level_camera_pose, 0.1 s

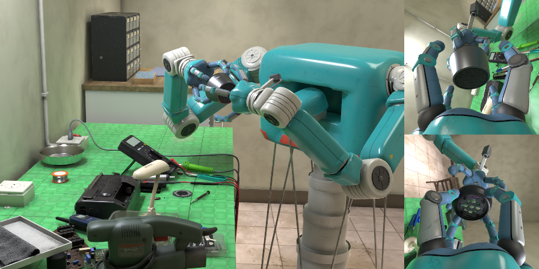R 43 234 1412, 50 18 -85, -68 -52 -52, 63, tips 0 -36 123, 38 0 123, 0 40 123, -39 0 123. L 60 243 1378, -55 0 84, 81 24 53, 117, tips 0 66 123, 65 0 123, 0 -65 123, -65 0 123. Camera 572, 1 25 97, 100 -2 0
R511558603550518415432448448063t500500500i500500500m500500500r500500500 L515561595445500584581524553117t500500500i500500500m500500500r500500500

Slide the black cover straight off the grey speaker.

R512557603552515416428455447048t500543476i446502460m499444461r555502460 L516559594447489584581523554117
